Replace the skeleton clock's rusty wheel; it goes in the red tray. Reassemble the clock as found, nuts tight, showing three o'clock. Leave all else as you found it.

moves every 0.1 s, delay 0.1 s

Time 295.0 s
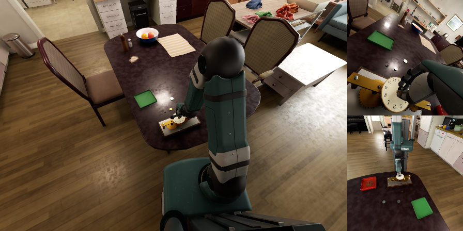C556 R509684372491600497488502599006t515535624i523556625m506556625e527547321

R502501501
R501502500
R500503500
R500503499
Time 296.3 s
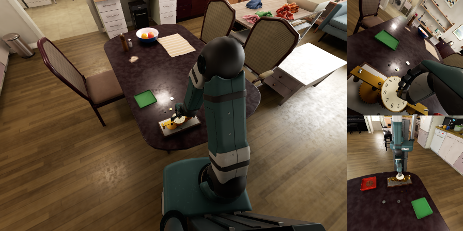C556 R509684372499600498476502597006t515535624i523557625m506556625e527546320

R497501499
R500501500
R502501501
R500501501
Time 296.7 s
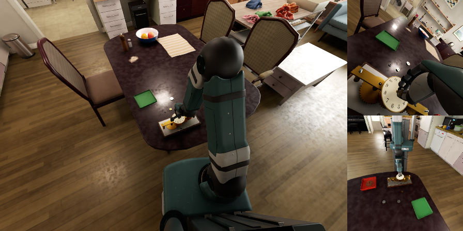C556 R509684372500600498476502597006t514535624i523556625m506556625e526547321

R498501500500499500500
R500501501500500500500
R502500501t500515495i499493497
R501501501
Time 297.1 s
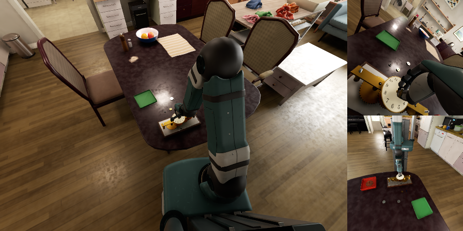C556 R509684372500600498475502597006t514535624i523556625m506556625e526547321

R500502500
hold
hold
hold
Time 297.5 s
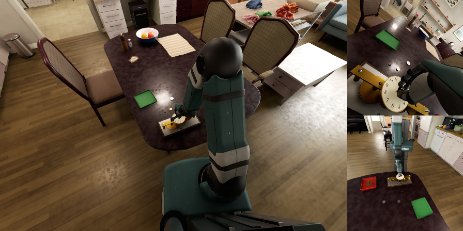C556 R509685372500600498476502597006t514535624i524556624m506556625e526547321

R500502500
R500505500
R500506500
R500506500
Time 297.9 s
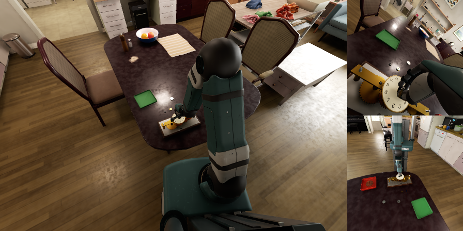C556 R509686372500600498476502597006t514535624i524556624m506556625e526548322

R500505500
R500504500
R500502500
hold
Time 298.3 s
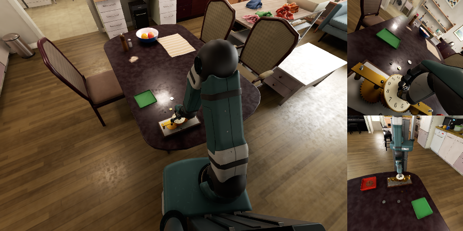C556 R509688372500600498476502597006t514535624i524556624m506556625e525550324

hold
Rt500508498i499497499m500496498
Rt500501500i500500501m500499500
Rt500498500i500502500m500502500
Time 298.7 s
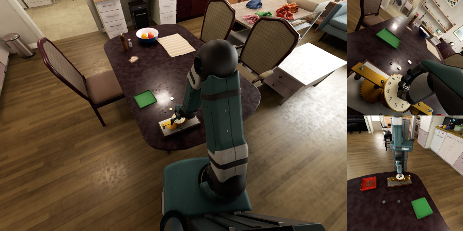C556 R509688372500600498476502597007t514535624i524556625m506556625e525550324

Rt500496500i500504500m500504500
Rt500495500i500507500m500508500
Rt501495500i500507500m500509500
Rt501498500i500507500m501508500
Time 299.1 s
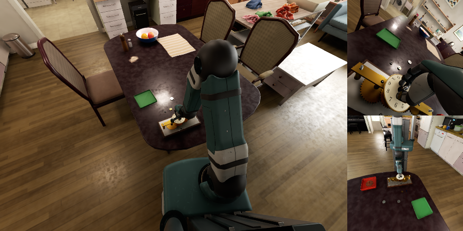C556 R509688372500600498476502597017t514530624i524561625m506562625e525550324

Ri500506500m501505500
R500496500i500501500
R500488500i500499501
R500481500m500498500
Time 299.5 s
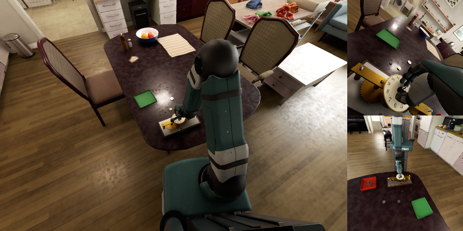C556 R509687372500600498476502597024t515529624i524567625m507568625e526549324

R500476500
R497477505500499500500m500497501
R490481514500498500500
R483494523500497500500m500499500
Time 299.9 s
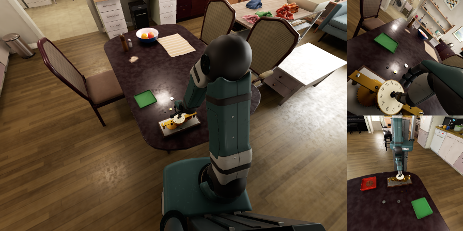C556 R508677374500600498475502597022t515529624i524565626m507566625e527543316

R477510531500497500500
R474524534500496500500
R474531534501496500500
R477534531
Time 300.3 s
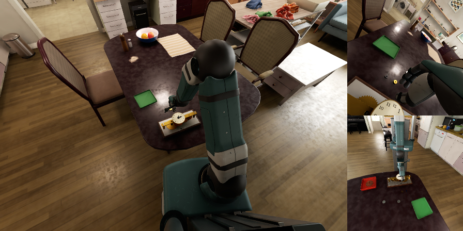C556 R498683387501600498470502595022t515529624i524565626m507565625e523549322

R479536528501498501500
R482535523501498500500
R486533517501498500500
R491528511
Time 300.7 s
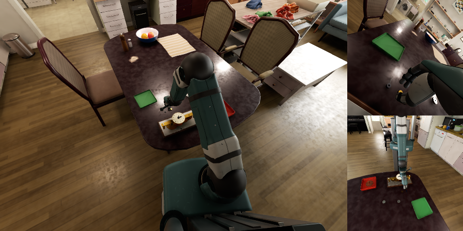C556 R490698398501600498467502594022t515529624i524565626m507565625e517564335

R495523506
R498515503
R499507501
hold
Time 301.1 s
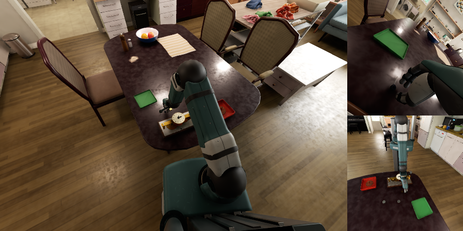C556 R488706401500600499466501594022t515529624i524565626m507565625e514573340

hold
hold
R495505498500499500500
R491511497500498500500
R492512498501498500500
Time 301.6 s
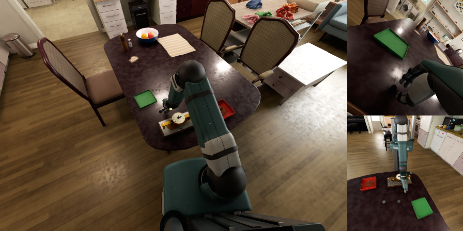C556 R487707401500600499466501594022t515529624i524565626m507565625e513575340

R495510499
R498506499500499500500
R499503498
hold
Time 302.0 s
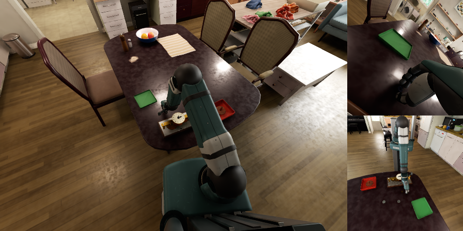C556 R485710401500600500464500593021t515529624i523564625m507565625e512578341

Ri501501500
hold
hold
hold
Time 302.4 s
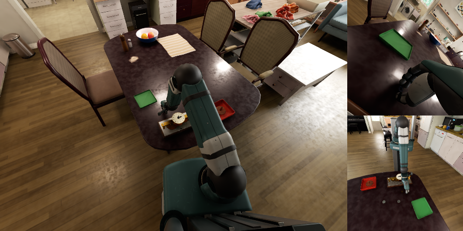C556 R485711401500600500464500593021t515529624i524564625m507565625e512578341

Rt500504500i500496500m500495500
hold
Rt500504500i500495500m500495500
Rt500504500i500495500m500495500
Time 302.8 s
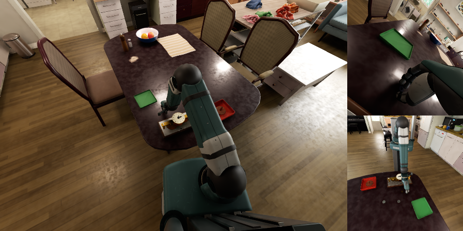C556 R485711400500600499464501593016t515531624i524562625m507561625e512578341

Rt500504500i500495500m500495500
Rt500504500i500495500m500495500
Rt500499500i500494500m499500500
Rt501506498i499497499m499497498
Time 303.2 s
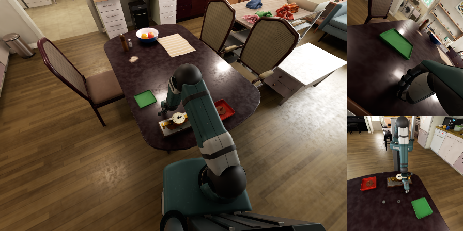C556 R485711400500600500464501593009t515534625i524558626m507557626e512578341

Rt502513496i498495498m499495497
Rt502519493i498494496m500492496
Rt502517494i498493497m500493497
Ri498491497
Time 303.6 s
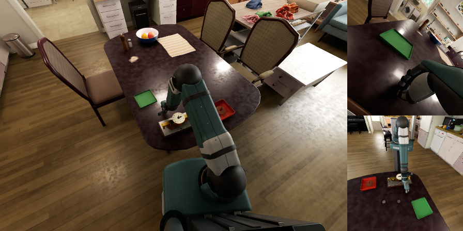C556 R485711400500600499464501593006t515536624i524557626m506556625e512578341

Rm499492497
R501499500
R501496500
R501491500
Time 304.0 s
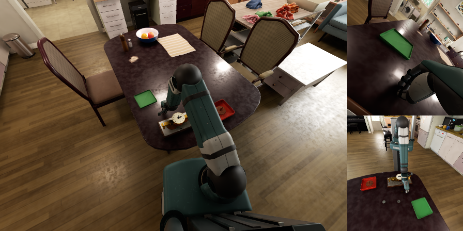C556 R485711400500600499464501593006t515536624i524557626m506555625e512578341

R502485498
R505479494
R508474491500501500500
R513470487
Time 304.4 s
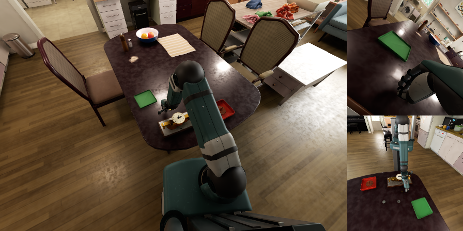C556 R486705399500600499464501593005t515537623i524558626m505554625e513572339

R516467483500501500500t501514495i497490496m501495497
R519465479500501499500
R522465476500502499500
R524468474
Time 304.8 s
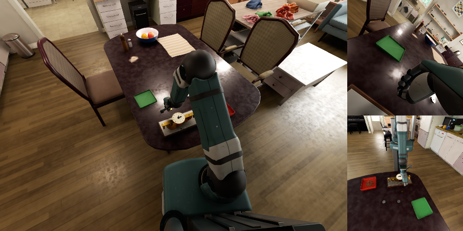C556 R492691392501600500465500594005t516537624i524558626m506554624e518559331

R524471474500502499500
R523476475500502499500
R522481476500502499500
R520489479500502499500
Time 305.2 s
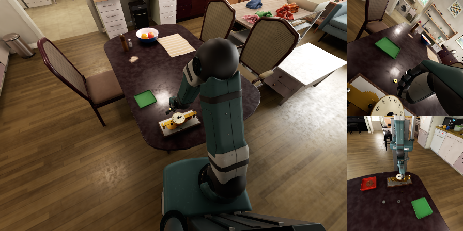C556 R502678381502600501468500595005t516537624i524559626m506554624e524546319

R517498483500502499500t499514495i498488495m500496498
R511506490
R506509495499501500500
R502507498
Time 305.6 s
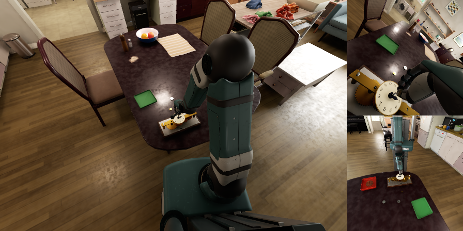C556 R508677373503600501470500596005t516536624i525558625m506554625e528542315

hold
hold
hold
R501503501
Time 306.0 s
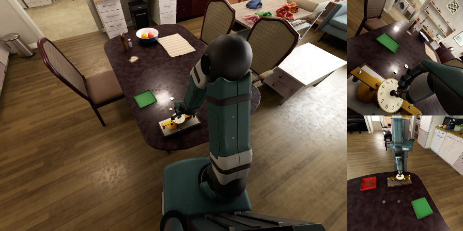C556 R509678372503600500471500596005t515537623i525557625m506555625e527543316

R501505501
R501505501
R500503501
hold
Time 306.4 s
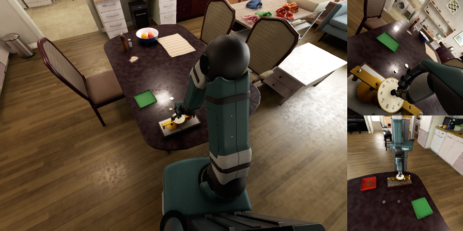C556 R509680373503600500471500596005t515537623i525557625m506555625e527544317

R499500499
R500500498
hold
R502501500
